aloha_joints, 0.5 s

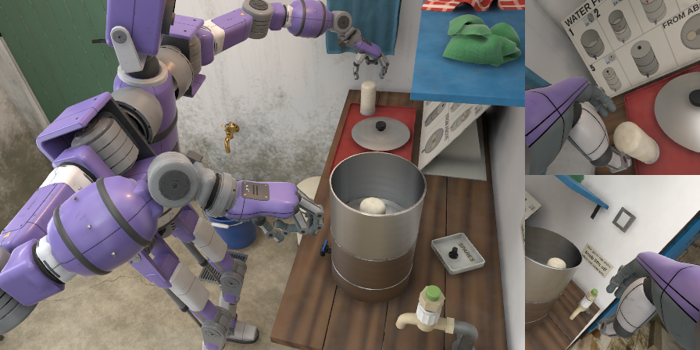R joints 126 94 -90 134 -102 56 -149, 414 -282 391, 30 9 -95, 91 26 31, 42, tips 15 18 124, 23 75 126, 6 75 125, -10 40 66. L joints 94 73 -101 46 120 -38 -28, 481 646 152, 0 0 -100, -98 -20 0, 69, tips 15 -5 124, 24 -89 125, 6 -89 125, -10 -41 66. Torso joints 505. Base. Camera 538 -721 921, -26 70 -66, 96 25 -12
[1.643, 1.277, -1.760, 0.807, 2.090, -0.662, -0.480, 0.72, 0.015, -0.005, 0.124, 0.024, -0.089, 0.125, 0.006, -0.089, 0.125, -0.010, -0.041, 0.066, 2.192, 1.636, -1.569, 2.339, -1.782, 0.975, -2.605, 0.44, 0.015, 0.018, 0.124, 0.023, 0.075, 0.126, 0.006, 0.075, 0.125, -0.010, 0.040, 0.066, 0.505, 0.000, 0.000, 0.000]

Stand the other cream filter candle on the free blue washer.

[1.596, 1.259, -1.745, 0.783, 2.124, -0.637, -0.508, 0.72, 0.015, -0.005, 0.124, 0.024, -0.089, 0.125, 0.006, -0.089, 0.125, -0.010, -0.041, 0.066, 2.192, 1.635, -1.569, 2.339, -1.783, 0.975, -2.605, 0.43, 0.015, 0.018, 0.124, 0.023, 0.075, 0.126, 0.006, 0.075, 0.125, -0.010, 0.040, 0.066, 0.504, 0.000, 0.000, 0.000]
